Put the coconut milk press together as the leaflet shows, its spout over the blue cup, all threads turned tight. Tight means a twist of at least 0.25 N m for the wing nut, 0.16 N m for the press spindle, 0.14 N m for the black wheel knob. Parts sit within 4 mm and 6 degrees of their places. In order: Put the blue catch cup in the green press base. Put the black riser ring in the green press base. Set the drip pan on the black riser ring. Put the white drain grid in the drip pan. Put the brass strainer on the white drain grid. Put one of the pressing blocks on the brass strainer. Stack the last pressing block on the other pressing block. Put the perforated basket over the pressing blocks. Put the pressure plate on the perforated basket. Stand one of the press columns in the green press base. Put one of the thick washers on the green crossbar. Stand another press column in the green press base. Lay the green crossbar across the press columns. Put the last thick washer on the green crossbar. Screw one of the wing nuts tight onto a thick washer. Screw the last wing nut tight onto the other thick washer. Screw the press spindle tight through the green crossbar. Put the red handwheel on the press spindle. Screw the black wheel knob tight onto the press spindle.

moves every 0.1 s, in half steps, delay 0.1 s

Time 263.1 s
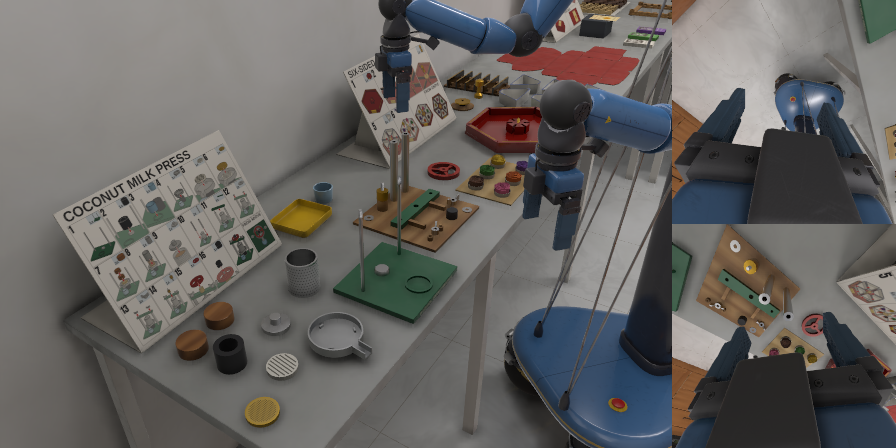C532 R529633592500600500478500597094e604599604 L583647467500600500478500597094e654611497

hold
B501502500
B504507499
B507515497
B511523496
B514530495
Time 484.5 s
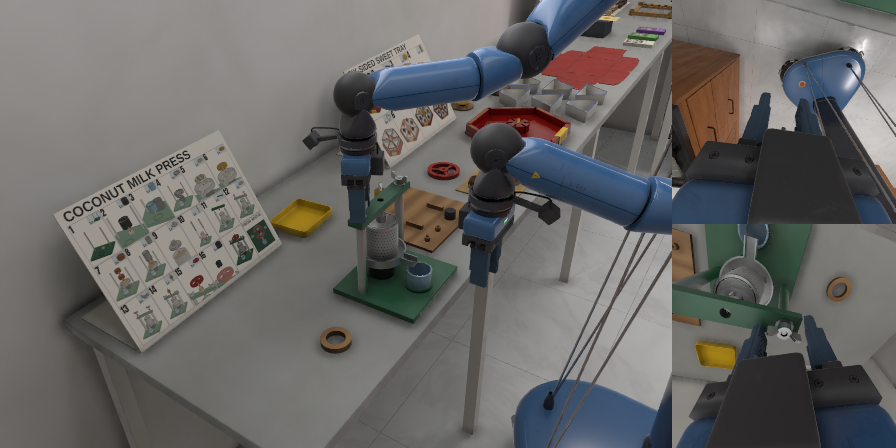C532 R503647489500600500494500400050e579581513 L553655447500600500557500582034e628615428

R500498500500484500500
hold
R500500500500500500472
hold
hold
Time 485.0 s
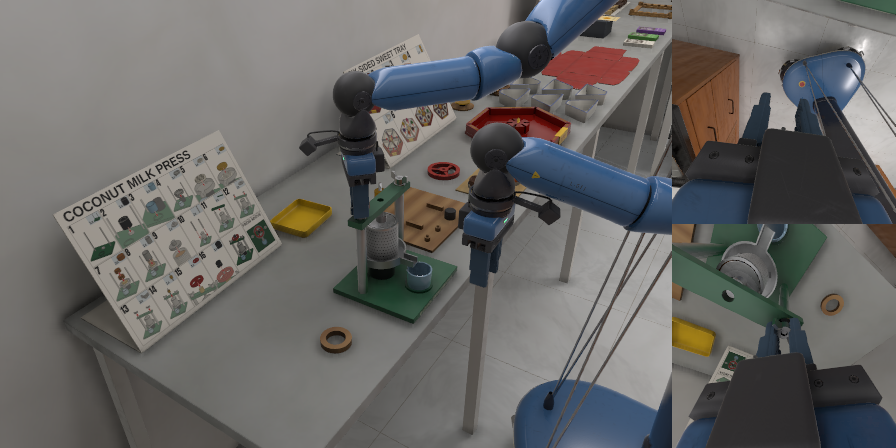C532 R503646489500600500513500401017e579580513 L553655447500600500557500582034e628615428

hold
hold
hold
R502500499500550500500
R502500499500600500500
R502500499500616500500
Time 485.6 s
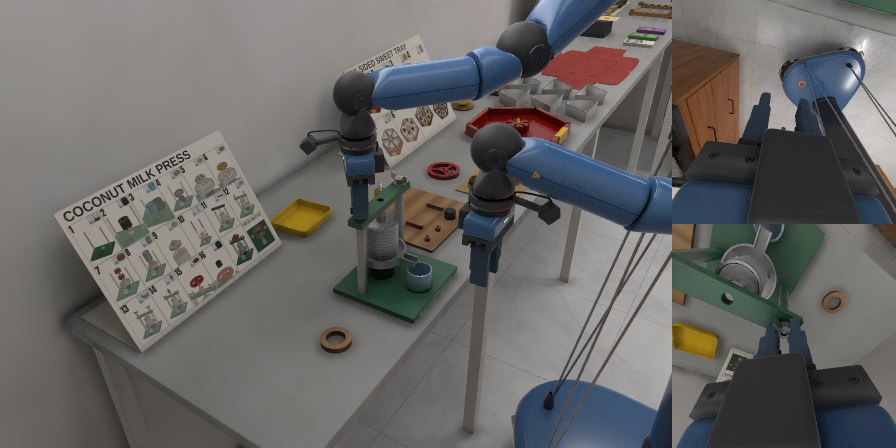C532 R503646489500600500498500400016e579580513 L553655447500600500557500582034e628615428

R502500499500616500500
R502500499500618500500
R499500498500618500500
R499500498500618500500
R499500498501618502500
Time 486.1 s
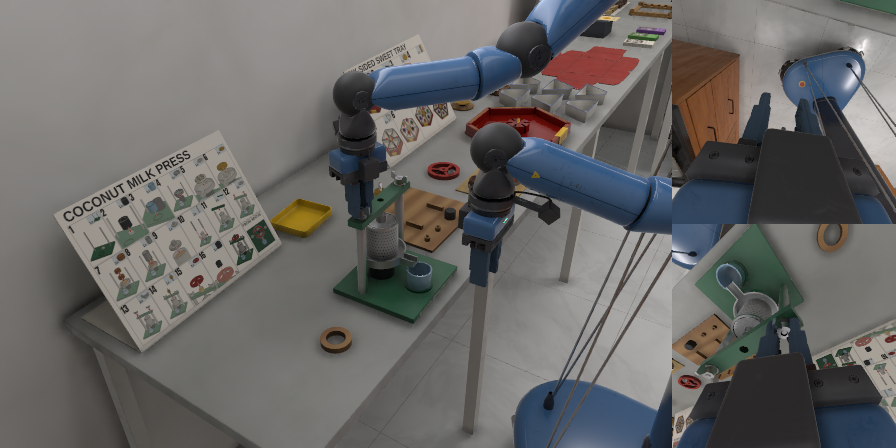C532 R503647489500600500409500458016e579580513 L553655447500600500557500582034e628615428

R499500498500618500500
R499500498500618500500
R499500498500618500500
R499500498500618500500
R499500498500618500500
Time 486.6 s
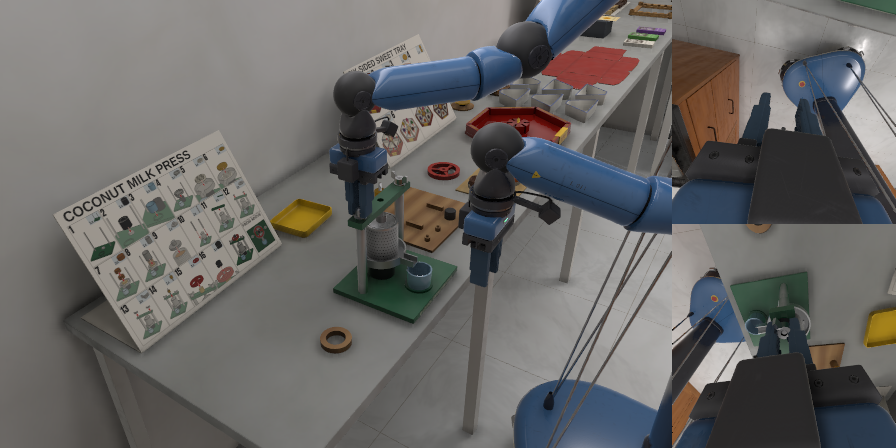C532 R503647489500600500423500564016e579581513 L553655447500600500557500582034e628615428

R499500498500618500500
R499500498500618500500
R499500498500616500500
R499500498500618500500
R499500498500618500500
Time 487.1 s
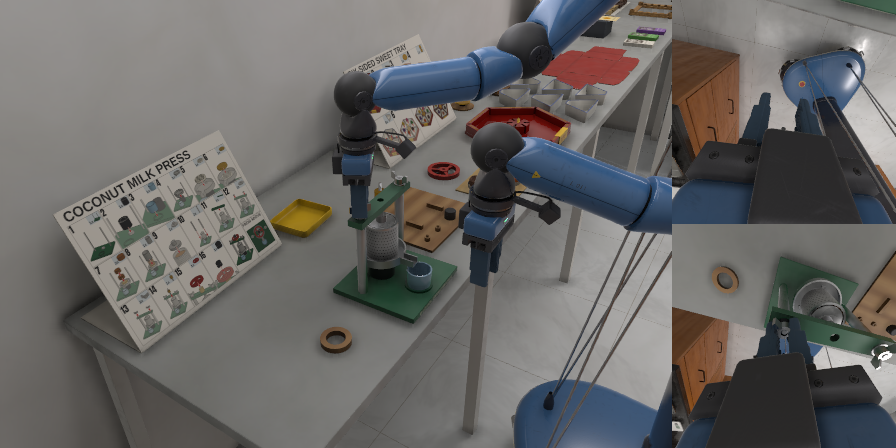C532 R503647489500600500523500597016e579581513 L553655447500600500557500582034e628615428

R499500498500618500500
R500500500500618500500
R500500500500618500500
R500500500500618500500
R500500500500618500500
